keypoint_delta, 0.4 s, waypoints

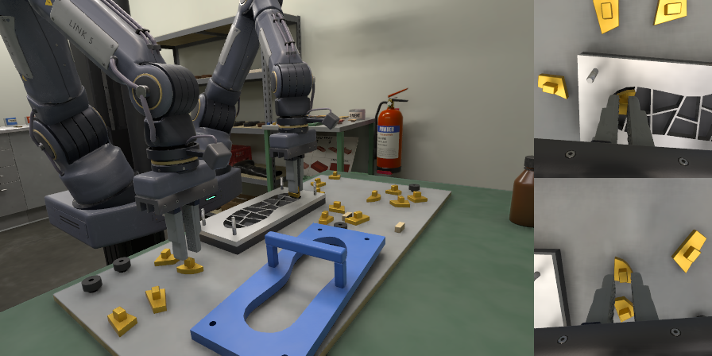R -131 215 443, 0 100 0, -54 0 -84, 17. L 51 205 695, 0 100 0, -64 0 -77, 9. Base. Camera 266, -2 25 97, 100 6 0

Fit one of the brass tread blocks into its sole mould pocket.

R501511499499501501499501501 L501502500506501506495501493 B500500500
